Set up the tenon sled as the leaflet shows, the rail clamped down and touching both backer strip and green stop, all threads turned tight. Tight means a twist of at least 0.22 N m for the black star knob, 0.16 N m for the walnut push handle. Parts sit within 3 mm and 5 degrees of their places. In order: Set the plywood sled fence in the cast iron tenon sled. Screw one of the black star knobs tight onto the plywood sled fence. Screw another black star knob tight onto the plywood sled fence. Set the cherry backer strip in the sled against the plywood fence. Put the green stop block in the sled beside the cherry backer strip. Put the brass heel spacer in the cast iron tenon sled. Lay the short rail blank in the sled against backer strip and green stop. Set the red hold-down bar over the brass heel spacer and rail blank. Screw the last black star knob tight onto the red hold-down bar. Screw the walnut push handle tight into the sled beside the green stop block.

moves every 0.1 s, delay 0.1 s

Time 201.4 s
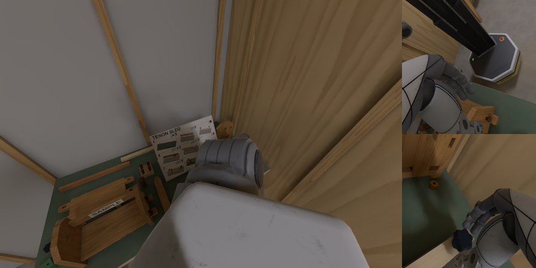C542 R558669394500600500552500585043t514521634i526581635m507581635r489543571e549642288 L366615245473595518405471510044t514479634i525419635m507419636r489456571e379522170 E425542

R500468499
R501471499
R501479499
R501486499
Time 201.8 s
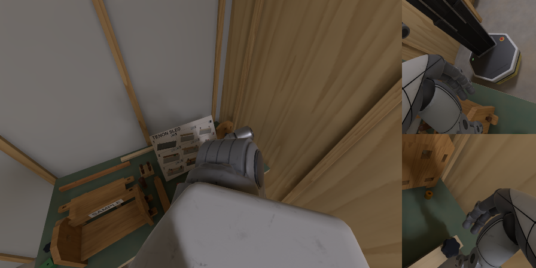C542 R557658394500600500552500585043t514521634i526581635m507581635r489543571e551641291 L366615245473595518405471510044t514479634i525419635m507419636r489456571e379522170 E425542

R501493499
hold
hold
R496497499500498500500
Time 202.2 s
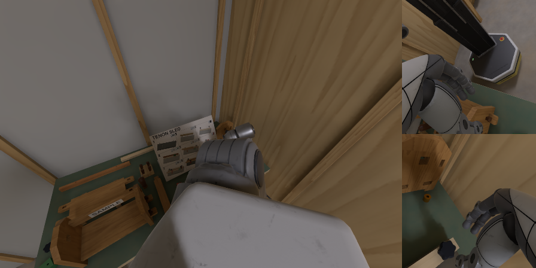C542 R557654394500600500552500585043t514521634i526581635m507581635r489543571e552640293 L366615245473595518405471510044t514479634i525419635m507419636r489456571e379522170 E425542

R491494500500496501500
R483488502501492502500
R474483503501488502500
R463477504502483502500
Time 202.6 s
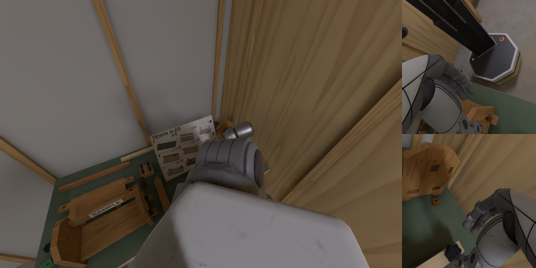C542 R552651395499600501545500590043t514521634i526581635m507581635r489543571e552640294 L366615245473595518405471510044t514479634i525419635m507419636r489456571e378522170 E425542

R455473506502480503500
R451469507502478504500
R448468507503477504500
R447467506503476504500
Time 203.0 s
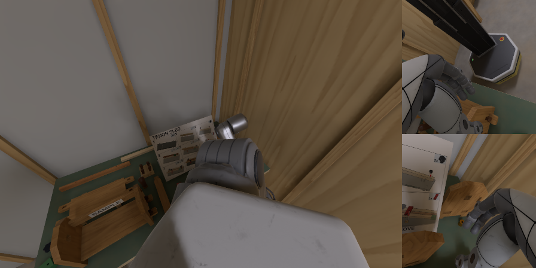C542 R529638399494600503512498599043t514521634i526581635m507581635r489543571e554638304 L366615245473595518405471510044t514479634i525419635m507419636r489456571e379522170 E425542

R447467506503476504500
R447468507504477504500
R447468506504477504500
R446469503504477504500
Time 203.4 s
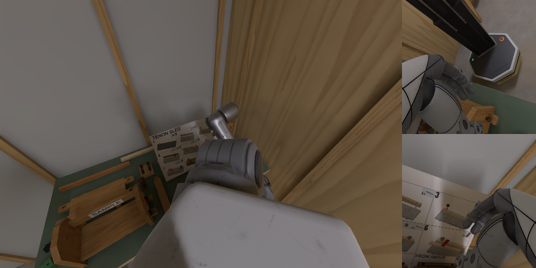C542 R506625402489599505478493597043t514521634i526581635m507581635r489543571e552634318 L366615245473595518405471510044t514479634i525419635m507419636r489456571e379522170 E425542

R445471501504477504500
R443474496504478504500
R442477492504480505500
R443480488503482505500
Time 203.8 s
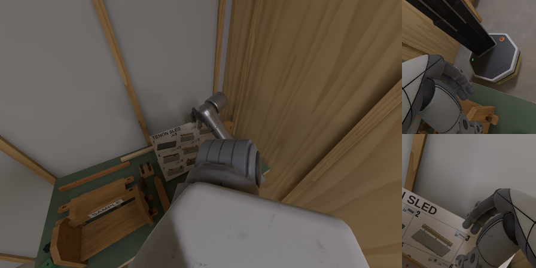C542 R482614401483598506449486585043t514521634i526581635m507581635r489543571e546631332 L366615245473595518405471510044t514479634i525419635m507419636r489456571e379522170 E425542

R446483485502483504500
R452487484502486504500
R462491485501490503500
R474494488500493503500
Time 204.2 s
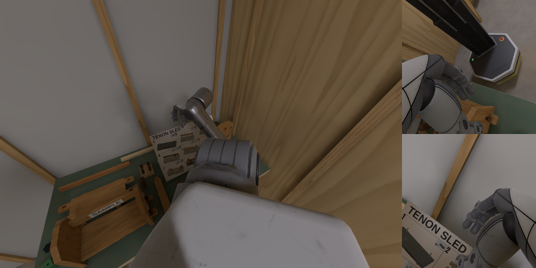C542 R463610396478597505435482574043t514521634i526581635m507581635r489543571e540630339 L366615244473595518405471510044t514479634i525419635m507419636r489456571e379522170 E425542

R484496492500495502500
R489497494500497502500
R488497493501497502500
R480496489501495502500
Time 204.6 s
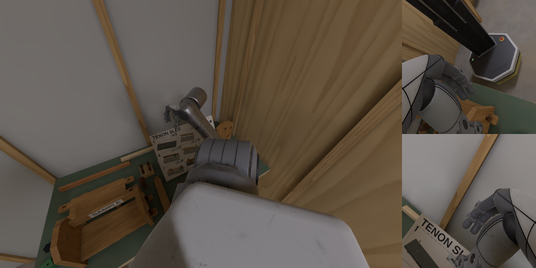C542 R454608392475597504430480569043t514521634i526581635m507581635r489543571e534630341 L366615244473595518405471510044t514479634i525419635m507419636r489456571e379522170 E425542

R470495484501493502500
R459494479501490502500
R451494475502488503500
R448493471502487504500
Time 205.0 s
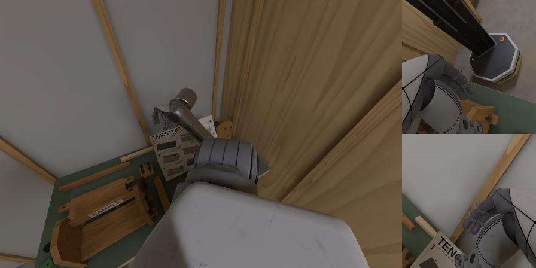C542 R438607384472596502422476558043t514521634i526581635m507581635r489543571e525630345 L366615244473595518405471510044t514479634i525419635m507419636r489456571e379522170 E425542

R448492468503487504500e462502505
R448492467503486504500e460502504
R448493466504486504500
R448493465504487504500
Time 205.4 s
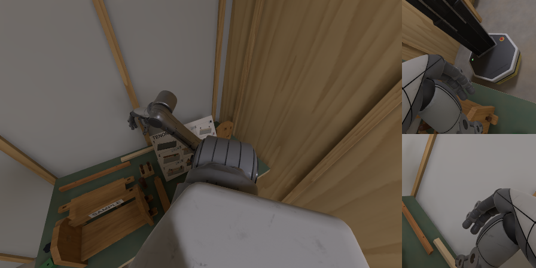C542 R415604371468595501413470540043t514521634i526581635m507581635r489543571e509630348 L366615244473595518405471510044t514479634i525419635m507419636r489456571e379522170 E425542

R449492464504487504500
R450493463504486504500
R450493463505486504500
R451493463505487504500e458496494
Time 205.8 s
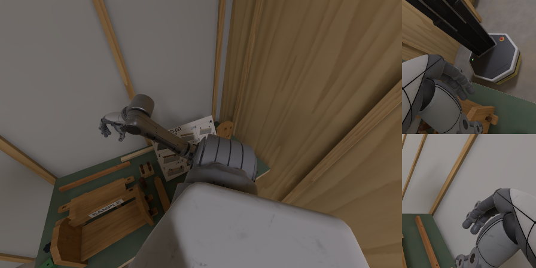C542 R393601356464593500409464521043t514521634i526581635m507581635r489543571e493628349 L366615245473595518405471510044t514479634i525419635m507419636r489456571e379521170 E425542

R453493464505488503500e458496493
R459494469504489503500
R467495475503491503500
R478496483502494503500
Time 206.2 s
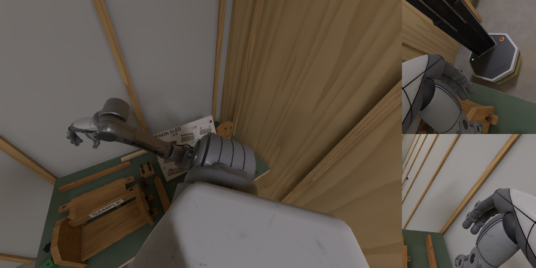C542 R375599343461592500408461504043t514521634i526581635m507581635r489543571e479626347 L366615245473595518405471510044t514479634i525419635m507419636r489456571e380521170 E425542

R488497489502496502500
R495498494
hold
hold
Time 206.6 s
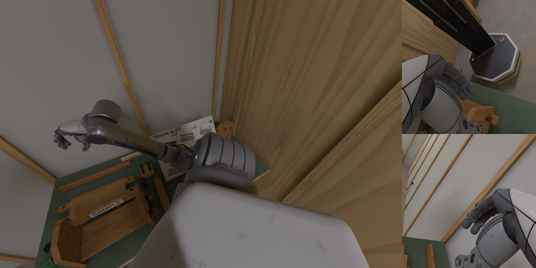C542 R371599341459591500409459500043t514521634i526581635m507581635r489543571e476625346 L366615245473595518405471510044t514479634i525419635m507419636r489456571e379521170 E425542

hold
hold
hold
R502499499
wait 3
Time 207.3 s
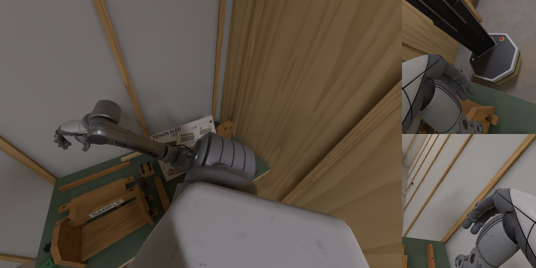C542 R371599341459591500409459500043t514521634i526581635m507581635r489543571e476625346 L366615245473595518405471510044t514479634i525419635m507419636r489456571e379521170 E425542

B500500498
B500499492
B499497483
B499496474
B499495466
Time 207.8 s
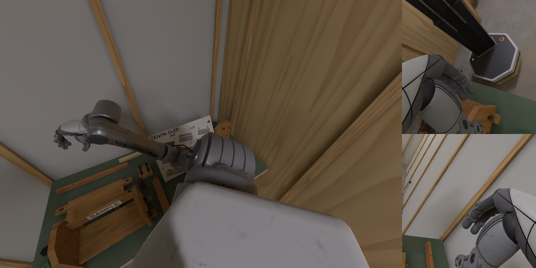C542 R371599341460591501409460500043t514521634i526581635m507581635r489543571e478625347 L367615245473595518405471510044t514479634i525419635m507419636r489456571e379521172 E425542

B499494458
B498493450
B498492443
B498491436
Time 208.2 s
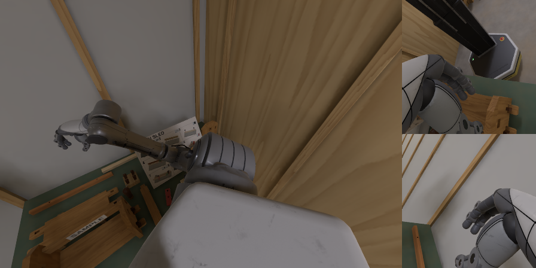C542 R371599341459591500409459500043t514521634i526581635m507581635r489543571e479625347 L366615245473595518405471510044t514479634i525419635m507419636r489456571e379521173 E425542

B497490431
B497489426
B497489422
B497489419
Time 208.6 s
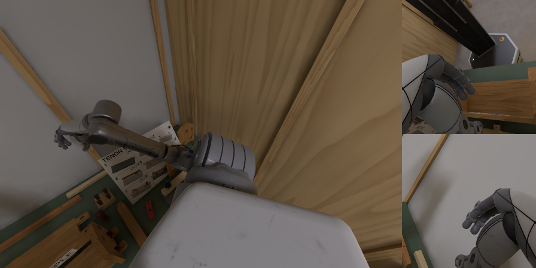C542 R371599341459591500409459500043t514521634i526581635m507581635r489543571e480625348 L367615245473595518405471510044t514479634i525419635m507419636r489456571e378521174 E425542

B496488417
B497488417
R502498499 B497488417
B497488418
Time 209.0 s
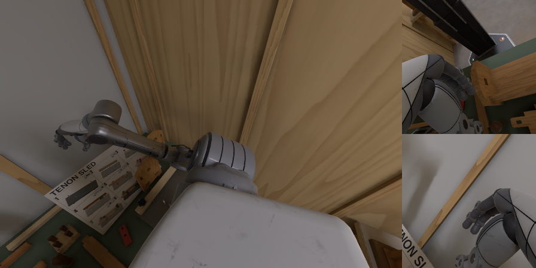C542 R371599341459591500409459500043t514521634i526581635m507581635r489543571e480625347 L366615244473595518405471510044t514479634i525419635m507419636r489456571e378521174 E425542

B497489419
B497489423
B497489426
B497490431
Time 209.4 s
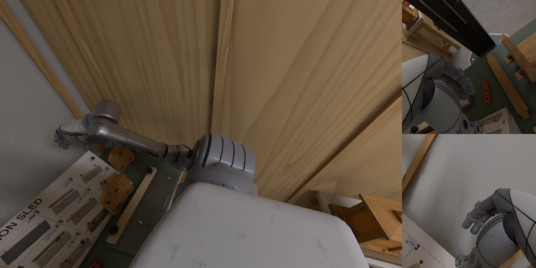C542 R372599341459591500409459500043t514521634i526581635m507581635r489543571e480625347 L367615244473595518405471510044t514479634i525419635m507419636r489456571e379521174 E425542

B497492436
B498492444
B498493451
B499494458
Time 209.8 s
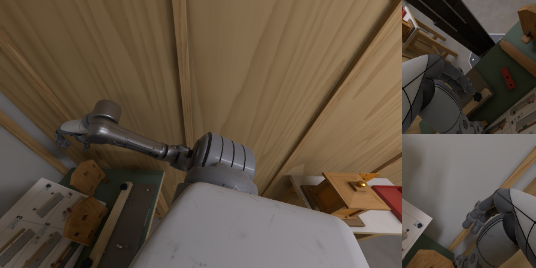C542 R371599340459591500409459500043t514521634i526581635m507581635r489543571e478625346 L366615244473595518405471510044t514479634i525419635m507419636r489456571e379521172 E425542

B499495466
B499496476
B499498484
hold
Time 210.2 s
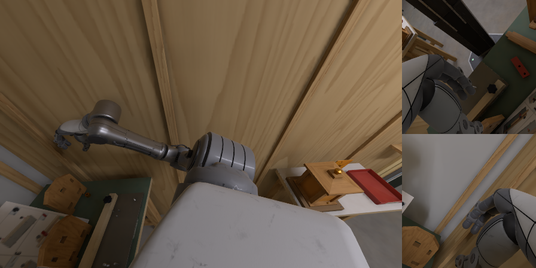C542 R371599340459591500409459500043t514521634i526581635m507581635r489543571e476625346 L366615244473595518405471510044t514479634i525419635m507419636r489456571e379521170 E425542

hold
hold
hold
hold
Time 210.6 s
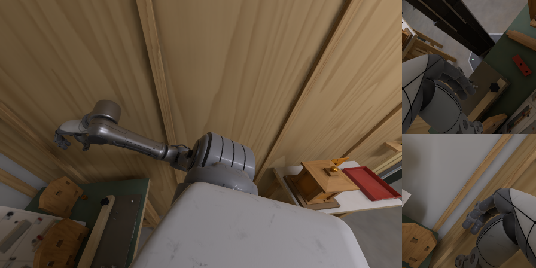C542 R371599341459591500409459500043t514521634i526581635m507581635r489543571e476625346 L366615244473595518405471510044t514479634i525419635m507419636r489456571e380521170 E425542

hold
hold
hold
hold
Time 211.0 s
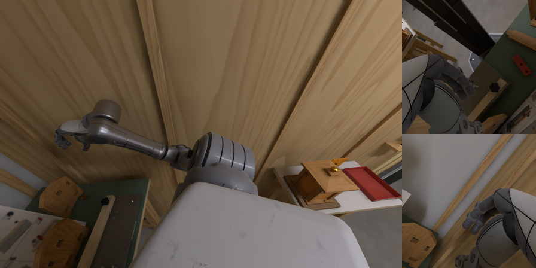C542 R371599341459591500409459500043t514521634i526581635m507581635r489543571e476625346 L366615245473595518405471510044t514479634i525419635m507419636r489456571e379521170 E425542

E504500
E520501
E544504
E574506
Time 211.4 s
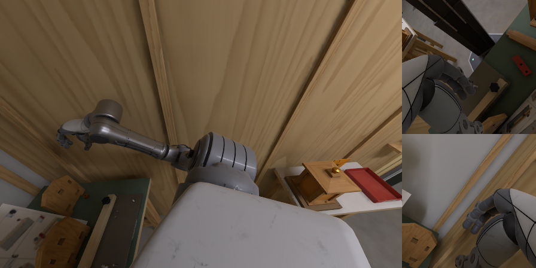C542 R376599346459591502409459504043t514521634i526581635m507581635r489543571e481625347 L367615250474595519405471514044t514479634i525419635m507419636r489456571e377521175 E428542

E602509
E628511
E648514
E663515
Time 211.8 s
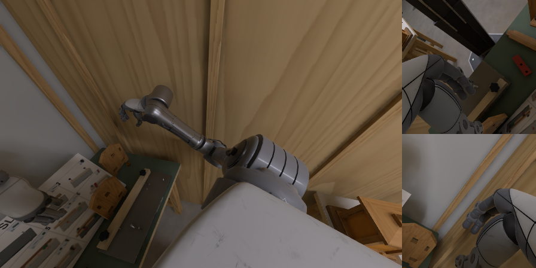C544 R437598386464591519419459542043t514521634i526581635m507581635r489543571e532624342 L388614303484595528420471553044t514479634i525419635m507419636r489456571e365521230 E453544

E670515
E670515
E664515
E652514
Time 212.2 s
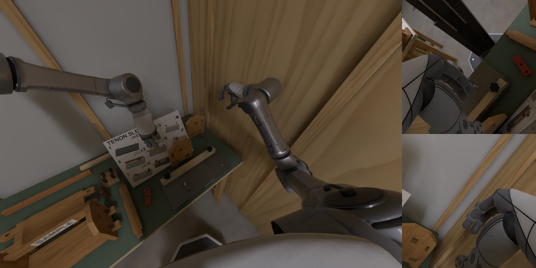C548 R554596386486591538467459585043t514521634i526581635m507581635r489543571e597623290 L463613356507595531475471592044t514479634i525419635m507419636r489456571e398519317 E494548

E633512
E608510
E579507
E547504
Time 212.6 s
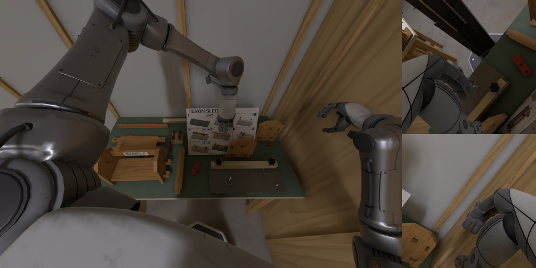C551 R628595331508591540517459590043t514521634i526581635m507581635r489543571e613622228 L534612354523595523528471592044t514479634i525419635m507419636r489456571e459518356 E526551

hold
hold
hold
hold
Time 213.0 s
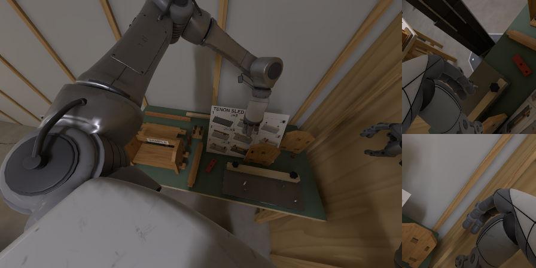C551 R639595315513591539527459587043t514521634i526581635m507581635r489543571e612622214 L549612349525595520538471588044t514479634i525419635m507419636r489456571e473518359 E533551

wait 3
Lt500502501i500496501m500499500
Lt498511502i500487502m500491501r500502512
Lt496522501i500478501m500480501r499495536
Lt496526498i499478499m500475500r497458557
Lt497520497i499482497m500477498r500438547
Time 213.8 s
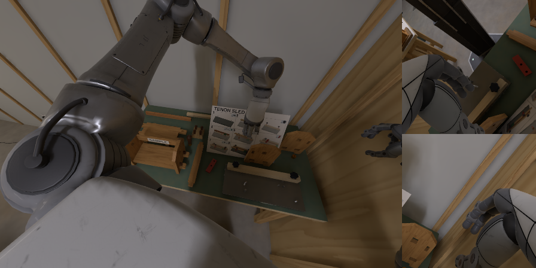C551 R639595315513591539528459587043t514521634i526581635m507581635r489543571e612622214 L549612349525595520539471588066t512490636i526406637m507410637r488459586e474518359 E533551

Lm500486499r501446523
Li500495499m500494499r500470503
Lr500484498
hold
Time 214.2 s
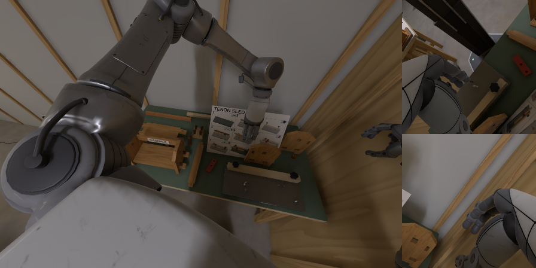C551 R639595315513591539528459587043t514521634i526581635m507581635r489543571e612622214 L549612349525595520539471588104t509510633i525388635m507388635r489395633e474518359 E533551

L500500498r500494499
L502501495498499498500
L506502490496498496500
L509503485494497493500
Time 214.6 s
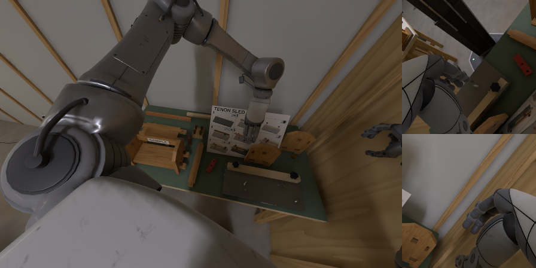C551 R639595315513591539528459587043t514521634i526581635m507581635r489543571e612622214 L550612348527595519537472589104t509511633i525388635m507388635r489387631e473520360 E533551

L514503481492496491500
L517502478490494489500e493527508
L520500475488492487500e489532509
L523496475486490485500e486536509
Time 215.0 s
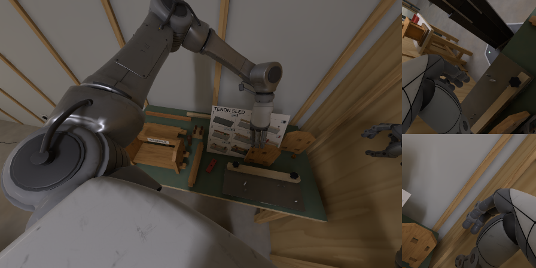C551 R639595315513591539528459587043t514521634i526581635m507581635r489543571e612622214 L557613339538592509527479594104t509511633i525388635m507388635r489387631e470529363 E533551

L525491476484487484500e482540509
L525486479482485482500e479544508
L524480485480482481500e475547506
L522475493479479481500e474549504
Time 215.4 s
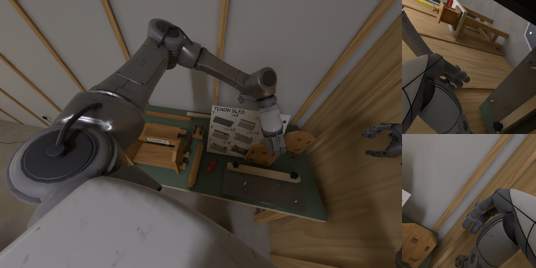C551 R639595315513591539528459587043t514521634i526581635m507581635r489543571e612622214 L569609329557582498505499600104t509510633i525388635m507388635r489387631e462545366 E533551

L519471503479477482500e470553500
L513467515478474482500
L506466528477471483500
L497467540476469484500
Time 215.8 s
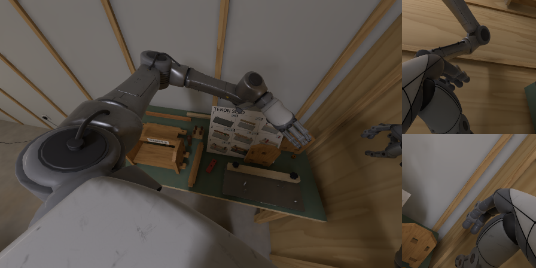C551 R639596315512591539528459587043t514521634i526581635m507581635r489543571e612622214 L578596332576565499473532591104t509510633i525388635m507388635r489387631e448565365 E533551

L486470552477467486500
L474475562477465487500
L461482569477465489500
L448489573477464491500
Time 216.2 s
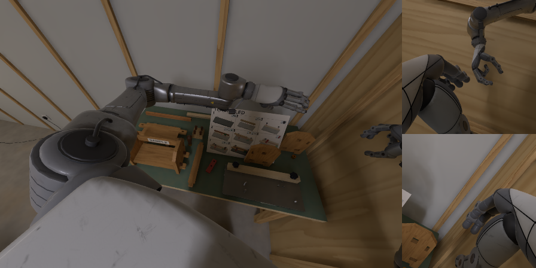C551 R639596315512591539528459587043t514521634i526581635m507581635r489543571e612622214 L574585352583554515449562560104t509510633i525388635m507388635r489387631e434579360 E533551

L437496572478464493500
L426503569479464494500e452535465
L418508563480465496500e454531463
L411513555481465498500e456523462
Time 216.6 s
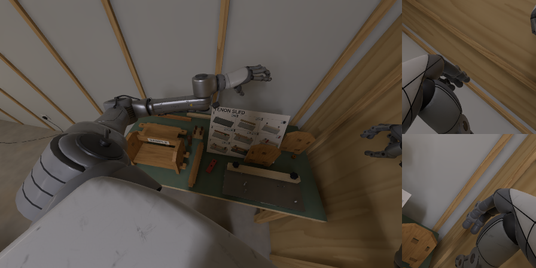C551 R639595315513591539527459587043t514521634i526581635m507581635r489543571e613622214 L544583387573557539439579499104t509510633i525388635m507388635r489387631e407595344 E533551

L406515545482466500500e456515461
L404516535483468501500e459510461
L405515525484470502500e462506462
L408514516486472504500e465501464
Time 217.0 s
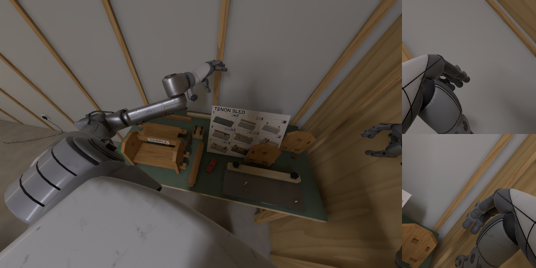C551 R639595315513591539527459587043t514521634i526581635m507581635r489543571e613622214 L509589404554567550449574456104t509510633i525388635m507388635r489387631e392598331 E533551

L413512507488474505500e468496466
L418509501488476505500e470492468
L425505495489478505500e474490472
L432503491490480506500e477488475
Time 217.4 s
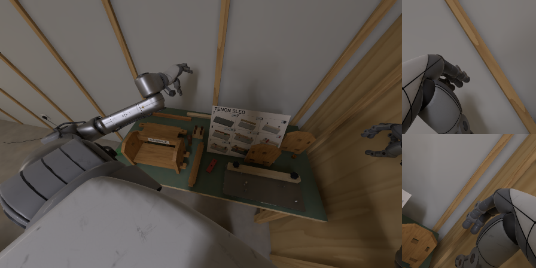C551 R639595315513591539527459587043t514521634i526581635m507581635r489543571e613622214 L467595409530581551470558424104t509510633i525388635m507388635r489387631e375595312 E533551

L441502488492483506500
L449499486493485506500
L457498486494487505500
L464497487495489504500
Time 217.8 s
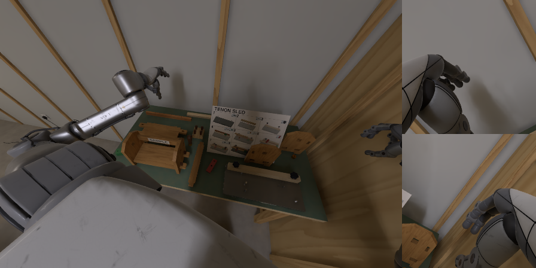C551 R639595316513591539527459587043t514521634i526581635m507581635r489543571e613622214 L442596404513588546486547413104t509510633i525388635m507388635r489387631e367590302 E533551

L471497489495491504500
L479497491496493504500
L486497493498495503500
L492498495
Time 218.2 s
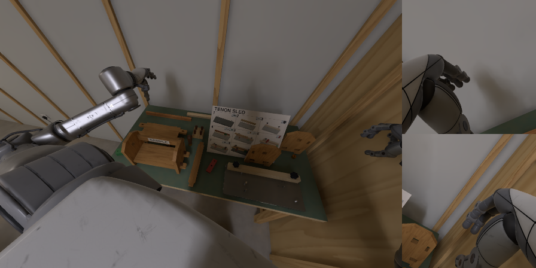C551 R639595316513591539527459587043t514521634i526581635m507581635r489543571e613622214 L430596400504591541494541409104t509510633i525388635m507388635r489387631e364587299 E533551

hold
hold
hold
hold
hold
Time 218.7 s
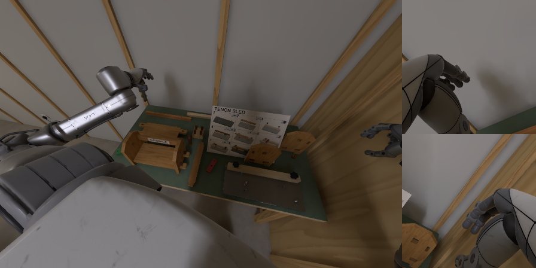C551 R639595316513591539528459587043t514521634i526581635m507581635r489543571e613622214 L429596400502591541495541409104t509510633i525388635m507388635r489387631e363587298 E533551

L501498498
hold
hold
L501500499t500498500i500501500m500502500r500502500
L501504501499500501500m500501500r500501500
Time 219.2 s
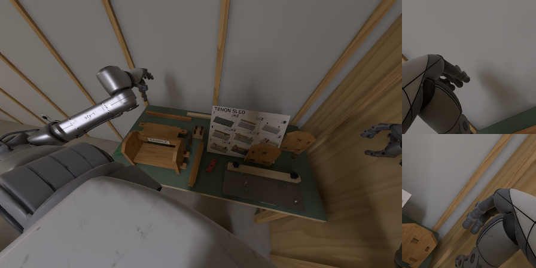C551 R639595316513591539528459587043t514521634i526581635m507581635r489543571e613622214 L429596400502591541495541409104t509510633i525388635m507388635r489387631e363587298 E533551

L500509505t501496501i500503501m500502501r500501500
L500517512499501502500t500496501i500503501m500501500r500503500
L501525517498501503500t500490502i500507501m500503500r500506500
L502528519498501504500t501496500i500503500r500502500e508504514
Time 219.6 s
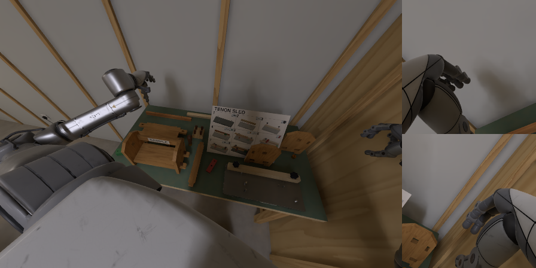C551 R639595316513591539528459587043t514521634i526581635m507581635r489543571e613622215 L429603405500592538493538408097t510504634i525393636m507390635r489391631e365588302 E533551

L501529519498501503500t501497500i500503500m500505500r500503500
L501529518499502502500t500499499i500503499m500505500r500505500
L501530518499502502500t501497500m500505500r500505500
L501530519500502502500t501496500i500503500m500505500r500505500
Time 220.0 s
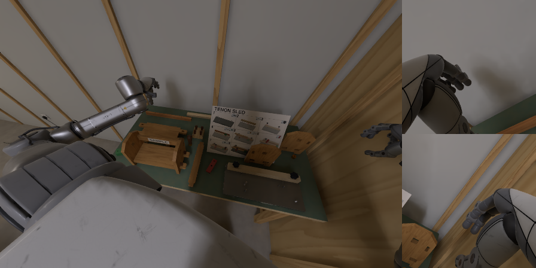C551 R639595316513591539528459587043t514521634i526581635m507581635r489543571e613622214 L430617413496593536489535407087t510500634i525398635m507396635r489396631e369592306 E533551

L501530519500502502500t501496500i500505500m500505500r500505500
L501530519501502501500t501496500i500506500m500505500
L500530519t501496500m500505500r500505500
L500530518501502500500t501496500i500505500m500505500r500505500e515516508
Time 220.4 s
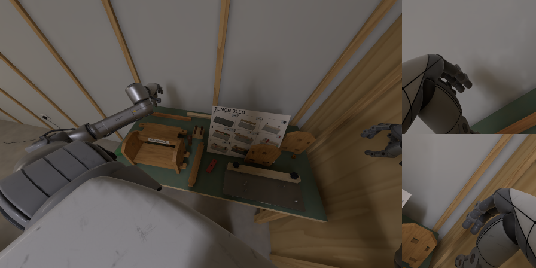C551 R639596316513591539528459587043t514521634i526581635m507581635r489543571e613622214 L430630422495593536486535407076t511495634i525404635m506402635r489402631e375599309 E533551

L500530518500502500500t501496500i500505500m500505500r500505500e514513510
L500529518499502499500t501496500i500505500m500505500r500505500e515510512
L501528519497502498500t501495500i500505500m500505500r500505500
L501526518496502497500i500505500m500505500r500505500
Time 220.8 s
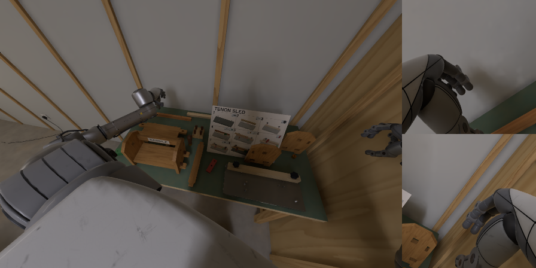C551 R639595316513591539528459587043t514521634i526581635m507581635r489543571e613622214 L430643430497594533484532407065t512490634i525410635m506408635r489408631e381602314 E533551

L500526518494502497500t501495500i500505500m500506500r500505500
L499525517492502496500t501496500i500505500m500505500r500505500
L499523517491503495500t501495500i500505500m500506500r500505500
L500523517490503494500t501493500i500505500m500505500r500505500
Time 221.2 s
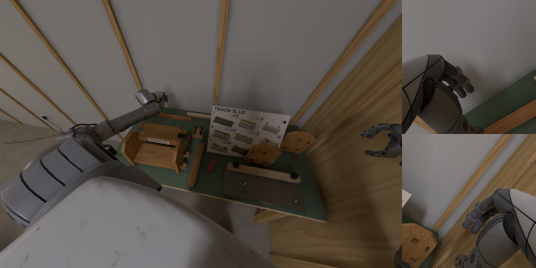C551 R639595315513591539528459587043t514521634i526581635m507581635r489543571e613622214 L430655438504597522481522404053t513485634i524416635m506415635r489414631e386600323 E533551

L500523517490502494500t501495500i500505500m500506500r500505500
L499523514491501495500t501494500i500505500m500505500r500505500
L499525510493501497500i500505500m500505500r500505500
L500521505497501498500i500505500m500505500r500505500
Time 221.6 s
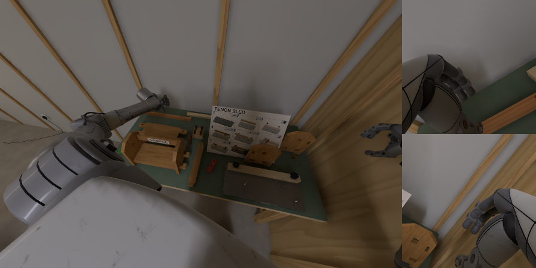C551 R639595315513591539528459587043t514521634i526581635m507581635r489543571e613622214 L430667444511599509480511403040t514478634i524422635m506422635r489421631e394597333 E533551

L501514501t501497500i500504500m500505500r500505500
L500506499500500500500t501497500m500503500
Lt501496500
Lt500498500i500501500m500501500
